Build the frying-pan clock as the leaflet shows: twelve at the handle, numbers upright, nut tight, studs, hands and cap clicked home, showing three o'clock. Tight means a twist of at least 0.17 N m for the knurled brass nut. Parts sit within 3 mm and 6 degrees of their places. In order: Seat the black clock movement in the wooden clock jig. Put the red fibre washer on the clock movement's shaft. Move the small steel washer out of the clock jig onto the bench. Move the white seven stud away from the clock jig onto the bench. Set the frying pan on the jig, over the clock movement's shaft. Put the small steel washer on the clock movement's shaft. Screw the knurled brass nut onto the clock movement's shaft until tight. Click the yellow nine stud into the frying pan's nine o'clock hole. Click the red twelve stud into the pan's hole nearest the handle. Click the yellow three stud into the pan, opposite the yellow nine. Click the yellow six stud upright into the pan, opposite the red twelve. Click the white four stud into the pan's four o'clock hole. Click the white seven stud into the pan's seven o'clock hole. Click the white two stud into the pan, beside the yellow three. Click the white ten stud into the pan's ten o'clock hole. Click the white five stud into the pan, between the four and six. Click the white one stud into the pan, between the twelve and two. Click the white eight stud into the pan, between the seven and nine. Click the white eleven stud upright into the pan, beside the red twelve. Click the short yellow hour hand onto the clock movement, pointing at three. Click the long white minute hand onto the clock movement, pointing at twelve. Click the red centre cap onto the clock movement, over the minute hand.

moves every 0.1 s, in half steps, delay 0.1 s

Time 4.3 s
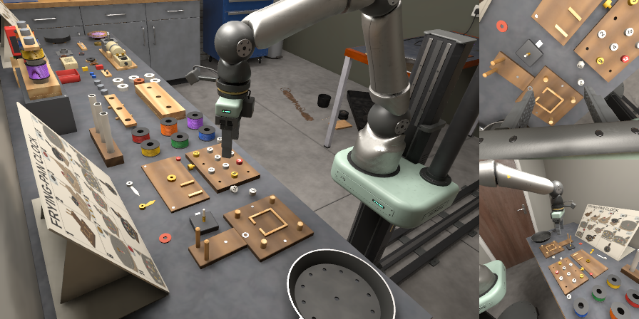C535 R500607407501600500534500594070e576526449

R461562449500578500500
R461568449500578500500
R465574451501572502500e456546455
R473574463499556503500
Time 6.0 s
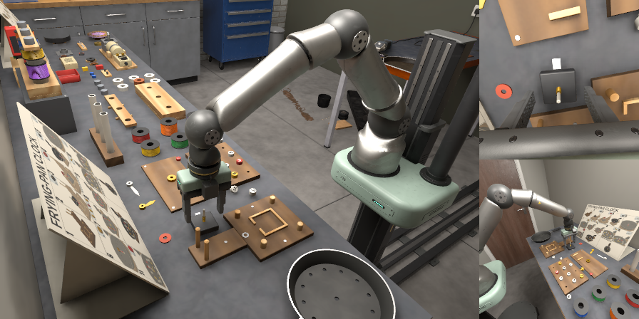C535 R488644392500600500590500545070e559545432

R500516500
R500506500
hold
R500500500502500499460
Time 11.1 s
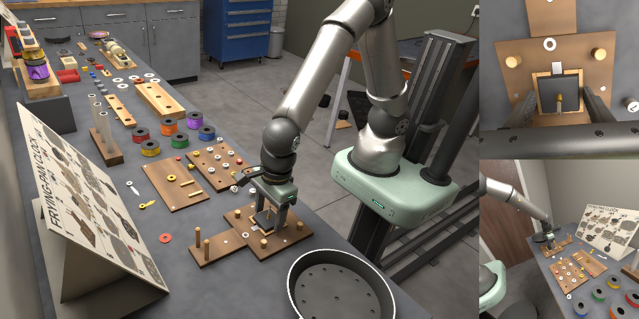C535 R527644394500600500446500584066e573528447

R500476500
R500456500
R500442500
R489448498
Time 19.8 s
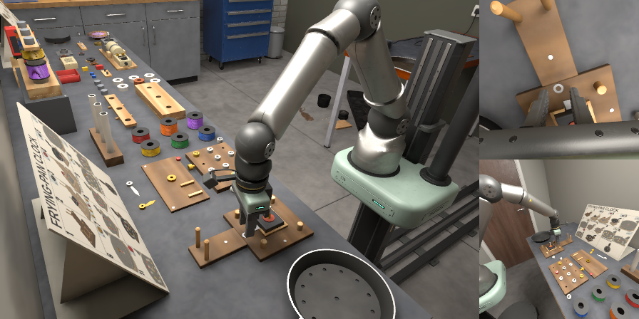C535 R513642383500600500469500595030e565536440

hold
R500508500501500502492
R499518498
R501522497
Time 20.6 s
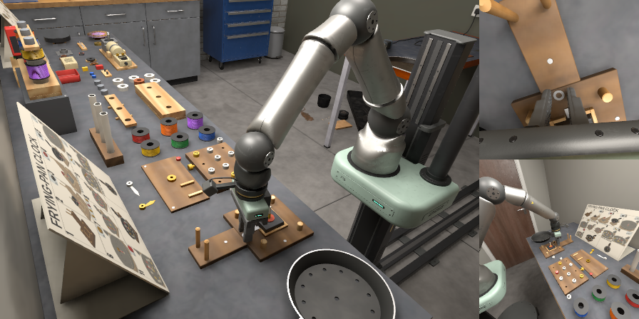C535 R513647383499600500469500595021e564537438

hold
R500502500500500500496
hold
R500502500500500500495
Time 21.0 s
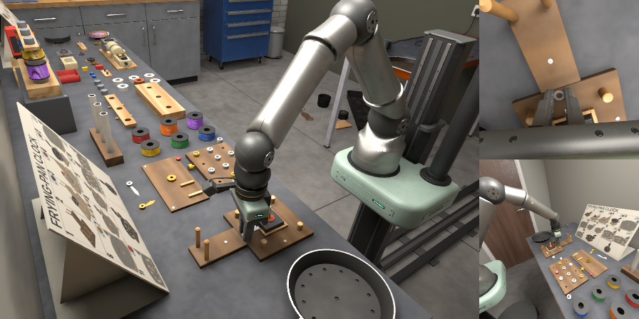C535 R513647383500600500469500595015e564537438

hold
R500500500
R500490500
R499478498500500500493
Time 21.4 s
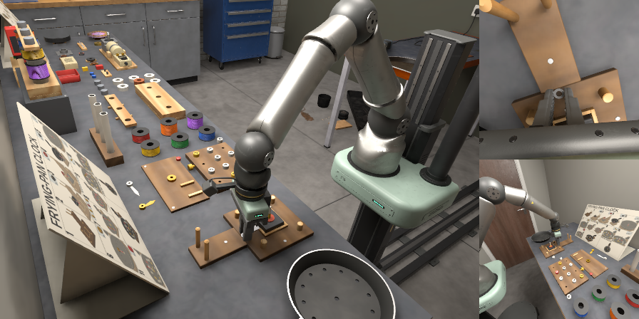C535 R513646383500600500469500595014e564537438

R501476490500500500493
R501486476500500500493
R500498445
R496508418
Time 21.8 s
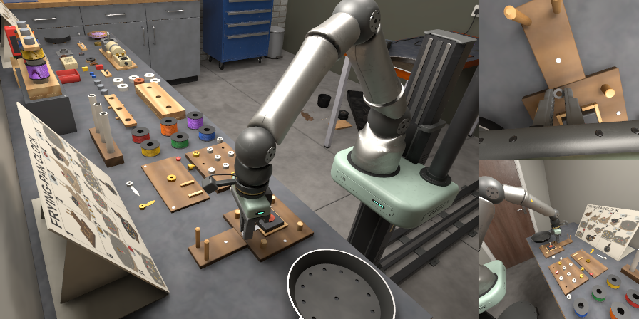C535 R513642379500600500469500595014e565537438

R496518407
R498524413
R498526439
R499524469
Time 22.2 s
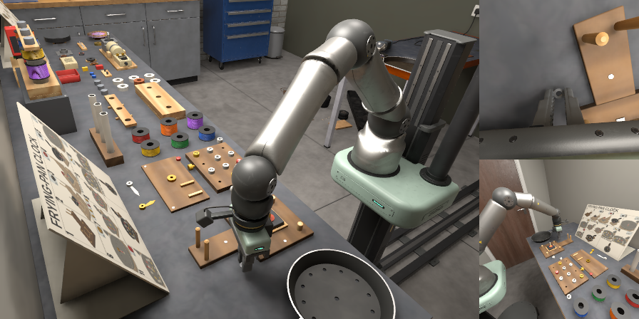C535 R512647359500600501469499595014e561549424

R499516491
R501506497
R500502500
hold
hold
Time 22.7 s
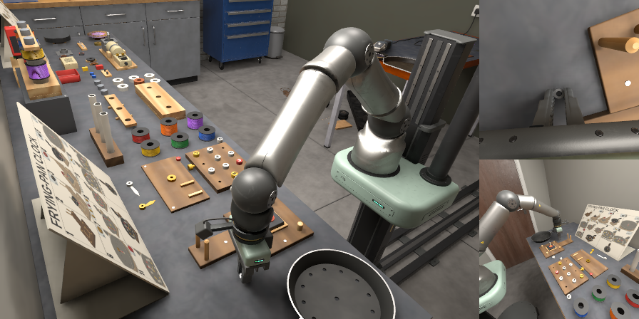C535 R512649357500600500469500595014e560550422

hold
R500500500500500500510
R500500500500500500504
hold
R500500500500500500503
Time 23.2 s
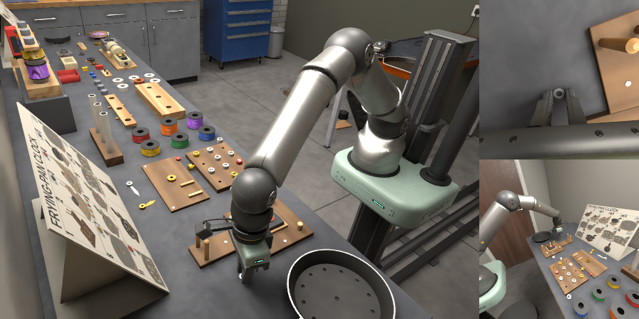C535 R512649357500600500469500595018e560550422

R500494500
R500482500
R502468511500500500508
R503456529
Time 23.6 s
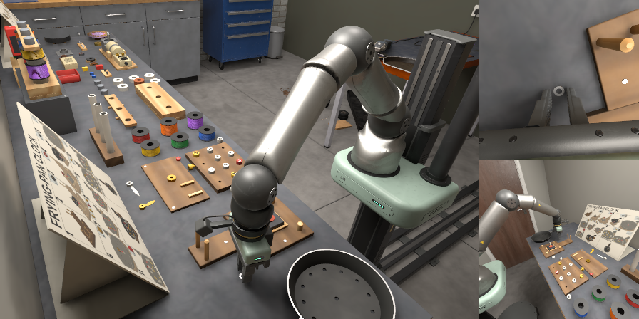C535 R512646358500600500469500595029e561548424

R505458554
R507474584
R511488603
R511496610
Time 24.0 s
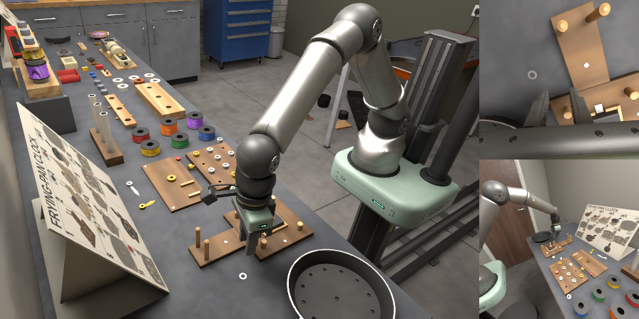C535 R514639375499600500469500595029e566537435

R511500610e519460564
R510502609
R510502609
R511502608
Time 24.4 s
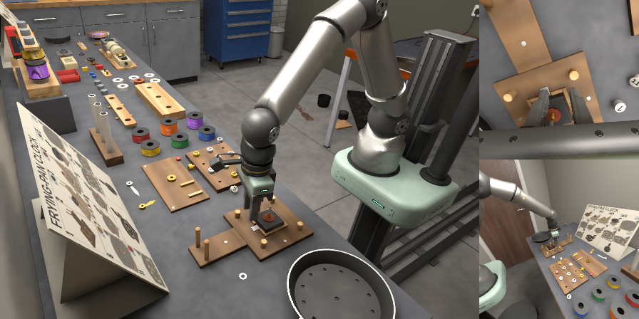C535 R516640400499600500469500595029e572528449

R511504603
R508504588
R505506566
R504508543
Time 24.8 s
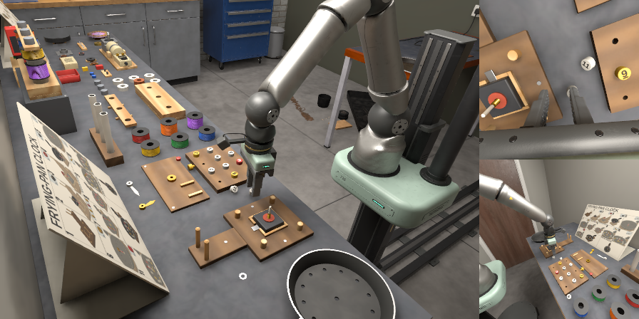C535 R518640418499600500469500595029e576525456

R502508521
hold
hold
hold
R500510500
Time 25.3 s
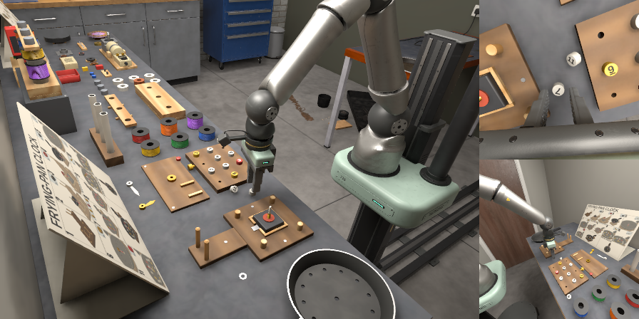C535 R519642422500600500469500595029e577524458

R502520499
R501522497
R499522498
R500514500501500497500
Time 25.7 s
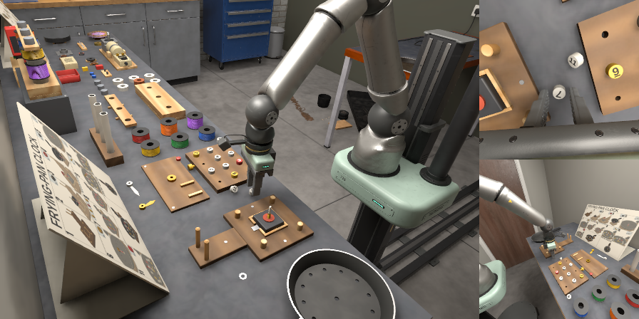C535 R519646421500600500469500595029e574525457

R500506500
hold
hold
R500500500500500500471
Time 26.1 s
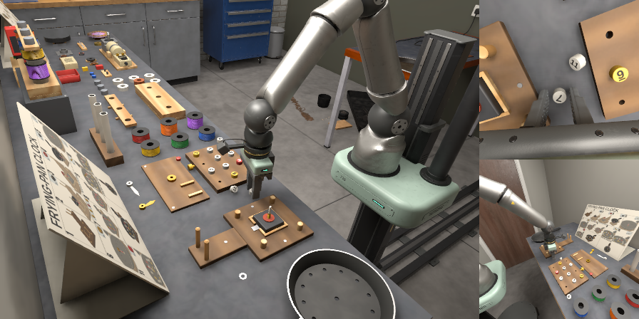C535 R519647422501600500469500595029e573526457

hold
hold
hold
R500498500
R500488500
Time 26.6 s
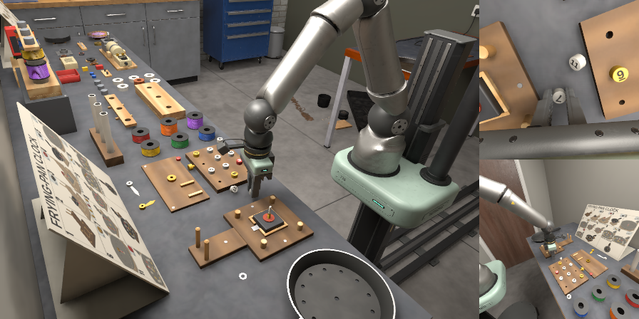C535 R519647421501600500469500595018e573526457

R502478503
R510480512
R519488521
R524496525
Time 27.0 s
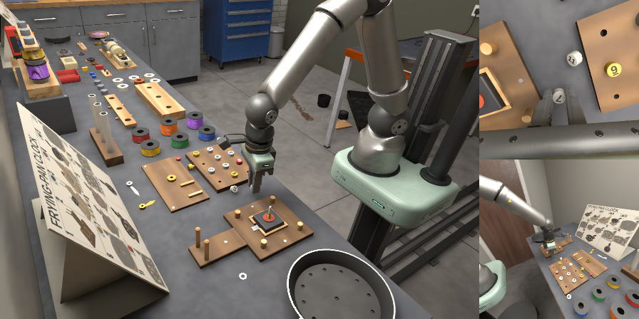C535 R520643423501600500469500595018e578523459

R525502527
R527508530
R530512531
R524514525
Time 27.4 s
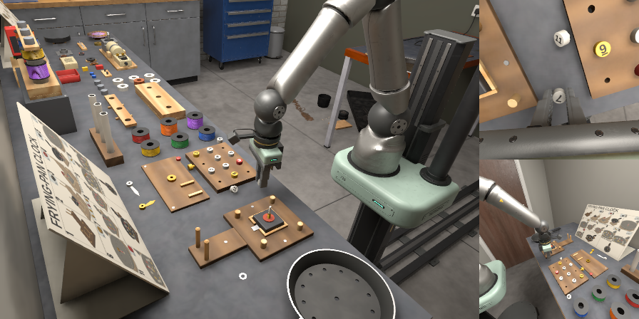C535 R526644430501600500469500595018e582521461

R517514518
R508510509
R502506503
hold
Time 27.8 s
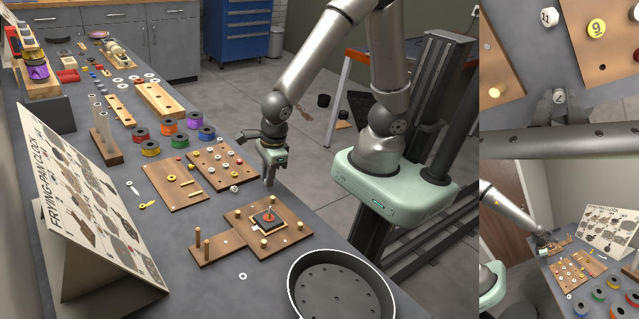C535 R529647433501600500469500595018e583521461

hold
hold
R500500500500500500510
R500500500500500500507
hold
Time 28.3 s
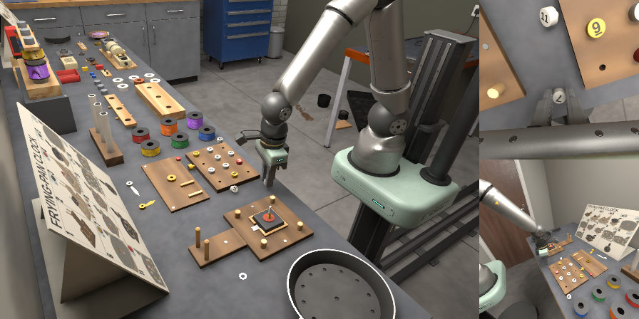C535 R529647433501600500469500595028e582521461

hold
R500492500
R500480500
R501472497
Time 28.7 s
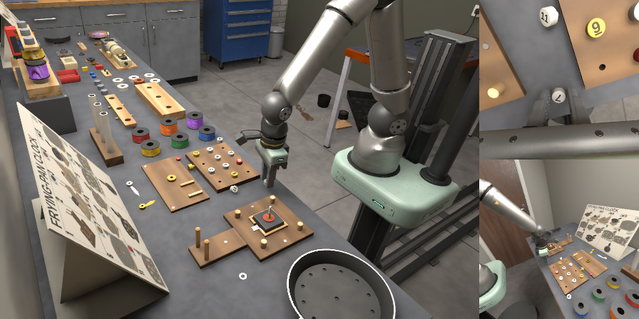C535 R529646433501600500469500595025e584520462

R502468492498500501500
R506472472494496499493
R511482445488492496500
R515490418481488493500
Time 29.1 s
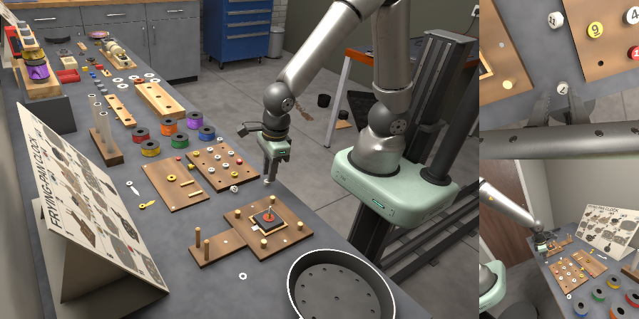C535 R530640430501600498468502595018e587519462

R518492400477484491500
R520494389475482488500
R522494385475482488500e455520494
R521494383475482488500
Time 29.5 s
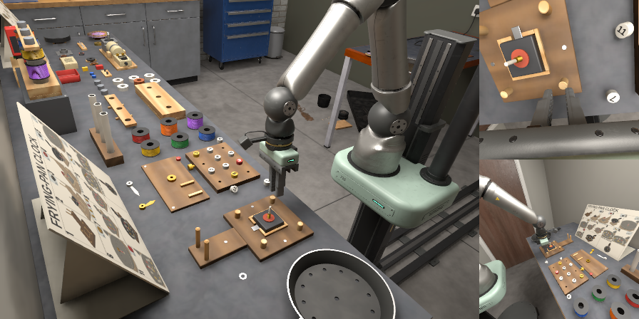C535 R534638405510598481456522587018e580522460

R520492386475482488500
R521494387476482485500
R520494393478484485500
R516498408481486489500
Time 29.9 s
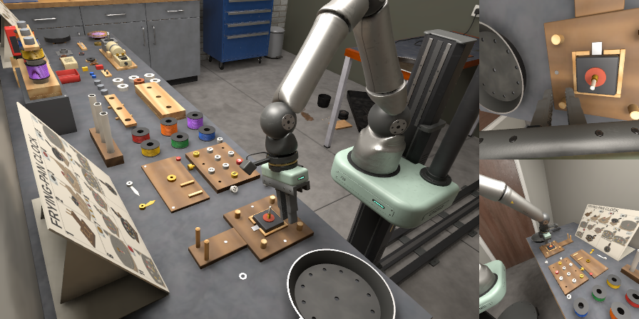C535 R538636383522592468449539577018e572527457

R514504433485490491500
R508510461491494494500
R504518481
R503516493
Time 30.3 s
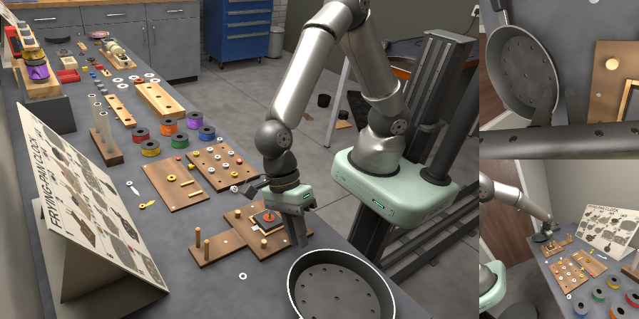C535 R541637368531586460446550568018e563533453

R502510499
hold
hold
hold
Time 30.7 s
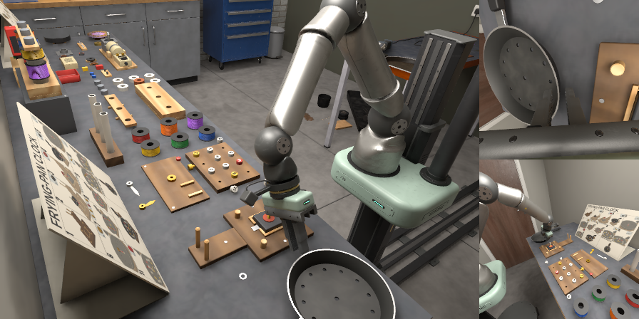C535 R541639367531586460446551567018e561535452

R502504496
R505512489499500498500
R509524485
R512532485
R511528488
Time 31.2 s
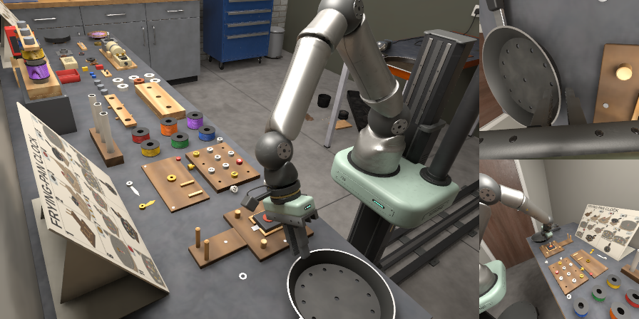C535 R543643365532586460447551567018e559537450

R506518491
R504510495
R502504499
hold
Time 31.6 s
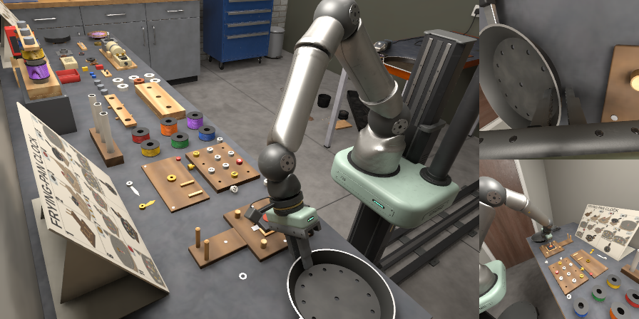C535 R544647363532586460447551567018e558539448

R500500500500500500482
hold
hold
hold
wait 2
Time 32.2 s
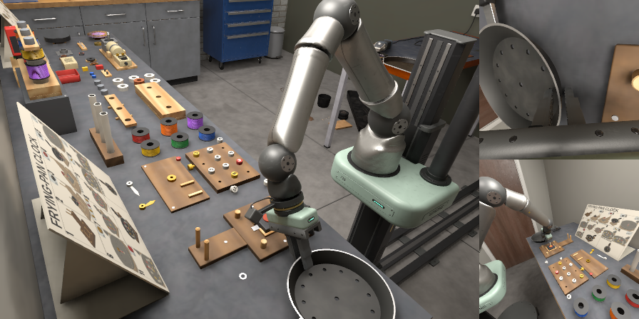C535 R544647363532586460447551567005e558539448

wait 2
R500496500
R500486500
R498468501500500500500
R494442509
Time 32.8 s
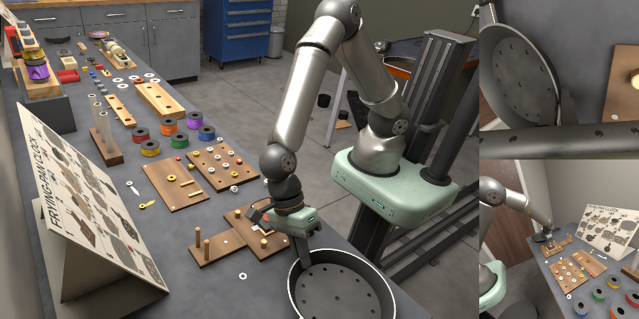C535 R544646363531586461446550568005e559538448

R485422522
R474428544496502498500
R461446561497504499500
R453466577497506499500
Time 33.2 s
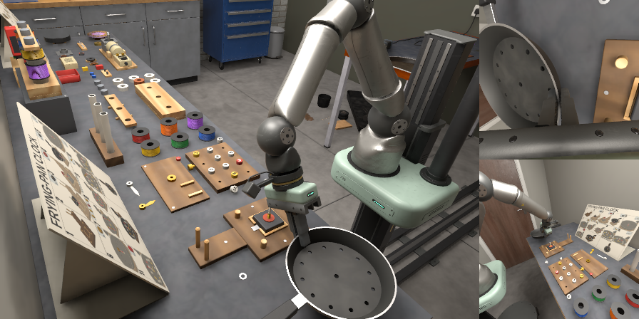C535 R540631370531587461447550568005e567530456

R451482582497506499500
R448490585497506499500
R450490584497506499500
R450490584497506499500
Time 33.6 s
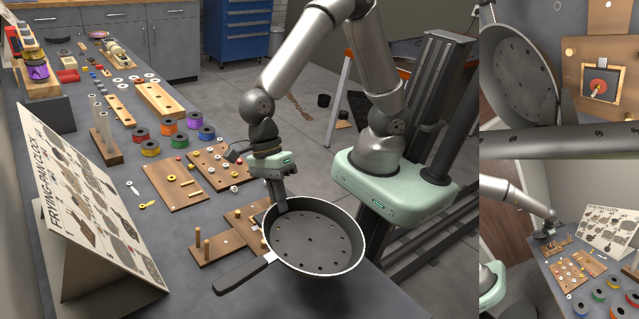C535 R529627389529587459450550571005e569528465

R450490584497506499500
R450496581497506499500
R455502573e485510536
R468510550499502498500
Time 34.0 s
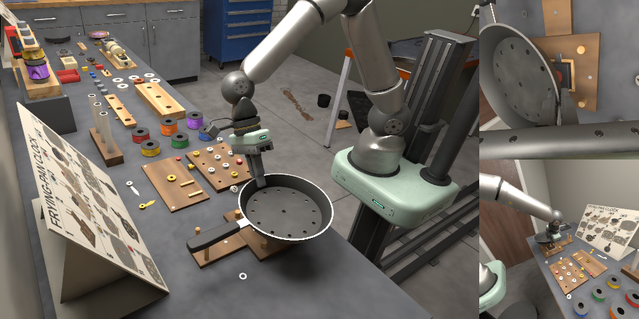C535 R518626407528587458453550572005e568528473

R483514525497502499500
R496510508497502499500
R499502503
hold
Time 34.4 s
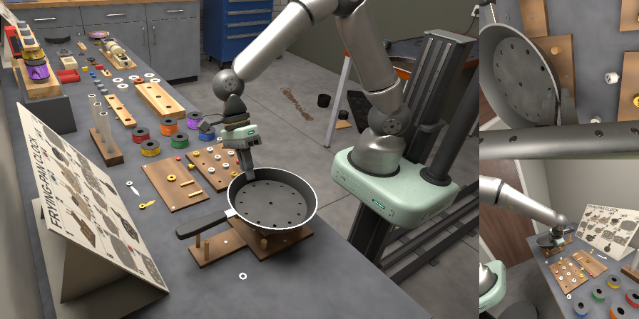C535 R515629413527587458454550573005e566529474

R502498499494500499500
hold
hold
R499500498496500501500
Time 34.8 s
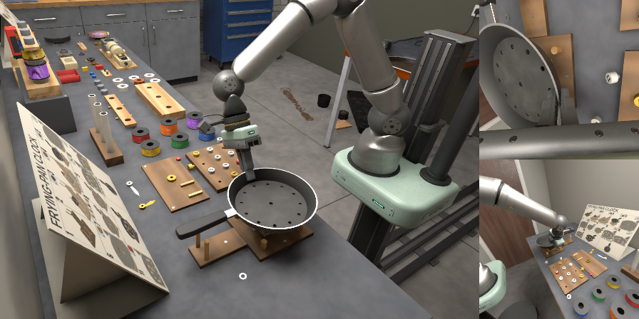C535 R515629413527586457454551573005e566530474

R497502499493498500500
R497508499
R499514498
R502520499
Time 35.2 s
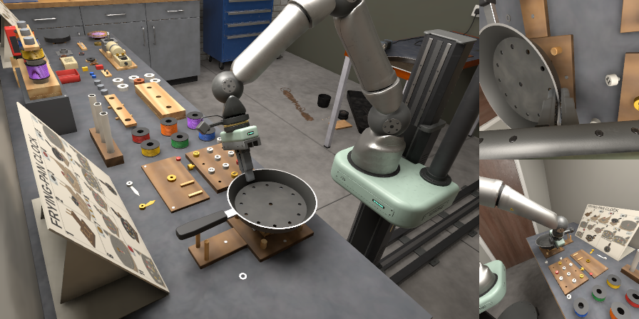C535 R515630413528585456453552571005e565530475

R500524500
R500526500
R500526500
R500520500
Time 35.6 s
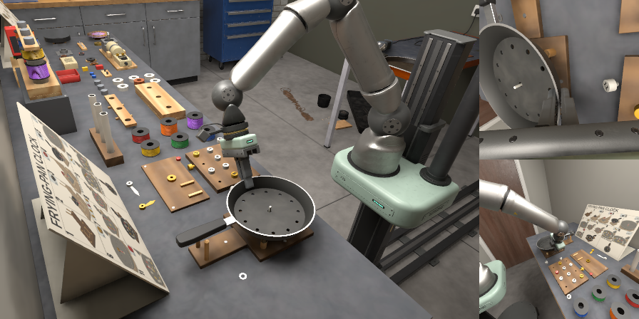C535 R515636412528585456453552572005e561533475

R500516500
hold
hold
hold
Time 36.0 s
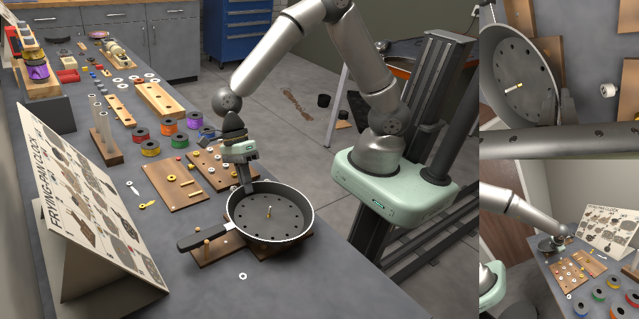C535 R515639413528585455453552571005e560534475

R502502499500500500511
hold
hold
hold
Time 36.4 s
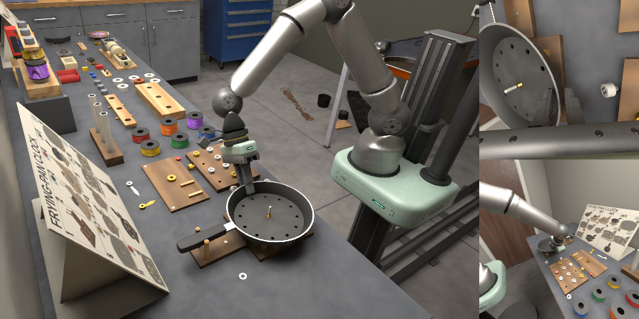C535 R515640412528585456453552571016e560534475

R497494502
R494484509
R489470517
R485454524
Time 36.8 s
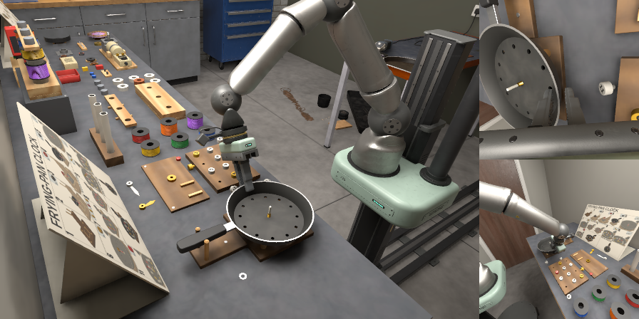C535 R514637414528585456453552571016e561534476

R483452511504500502514
R489464483508500504500
R495480446513500508500
R500492416519500511500
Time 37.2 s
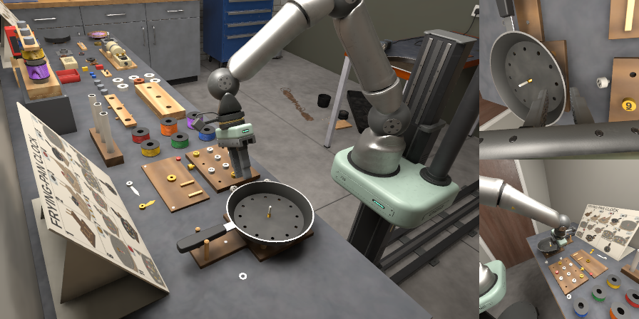C535 R511628413525588459452548573030e565531474

R502498394524500515500
R500500385525500517500
R502500384525500517500
R502500384524500518500
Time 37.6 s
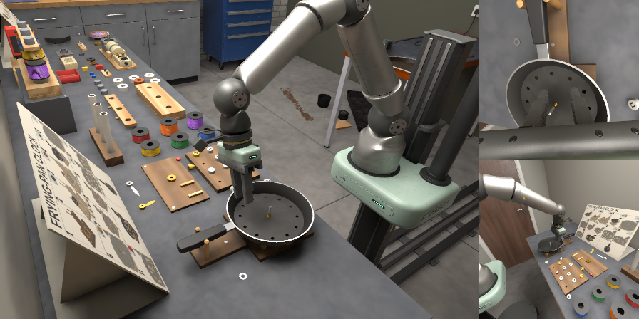C535 R511628390515596476448528580030e565531458

R502506384524500518500
R502514386524502515500
R503532402520502513500
R502556434514500510500
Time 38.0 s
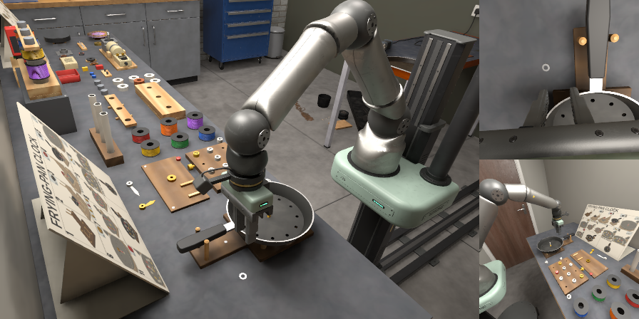C535 R511631362503600496446505584030e563542431

R500560464507500507500
R499544484
R499524498
R499512503
